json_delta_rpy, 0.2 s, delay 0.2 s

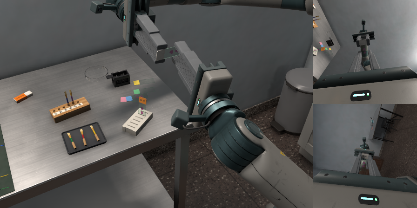R 604 -329 326, 7 99 -13, 8 -13 -99, 26. L 565 -307 320, -15 -98 12, -8 13 99, 26. Camera 889 207 678, -35 -69 -64, -88 47 -2

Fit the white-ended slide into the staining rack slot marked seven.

{"right": {"position": {"x": 0.0, "y": 0.4, "z": 0.2}, "grip": 0.29}, "left": {"grip": 0.18}}
